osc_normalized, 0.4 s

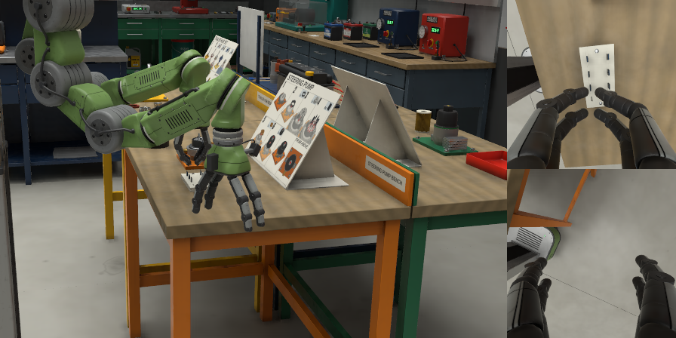R 384 -508 106, 1 0 -100, 52 -86 1, 126, tips 18 -74 147, 18 74 147, -18 74 147, -18 -74 147. L 422 9 81, 0 1 -100, 99 -13 0, 8, tips 18 12 147, 18 -12 147, -18 -12 146, -18 12 147. Base. Camera 35 -1794 589, 29 92 -28, 96 -29 2

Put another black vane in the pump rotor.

[0.000, 0.000, 0.000, 0.000, 0.000, 0.000, -1.00, 0.000, 0.000, 0.000, 0.000, 0.000, 0.000, 0.000, 0.000, 0.000, 0.000, 0.000, 0.000, -0.006, -0.060, -0.279, -0.003, 0.005, 0.156, 0.86, 0.000, 0.000, 0.000, 0.000, 0.000, 0.000, 0.000, 0.000, 0.000, 0.000, 0.000, 0.000, 0.000, 0.000, 0.000]
